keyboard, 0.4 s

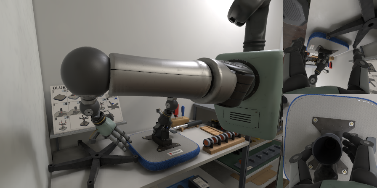R 118 436 1001, -29 89 35, 79 1 62, 69, tips 0 -44 145, 23 42 147, 0 42 147, -23 43 147. L -132 345 691, 33 84 43, -80 0 60, 126, tips 0 76 145, 23 -74 147, 0 -74 147, -23 -74 147. Base. Camera 568, 0 17 99, 100 2 0

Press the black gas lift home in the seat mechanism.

R> r32 x1 ring 0 -1 0
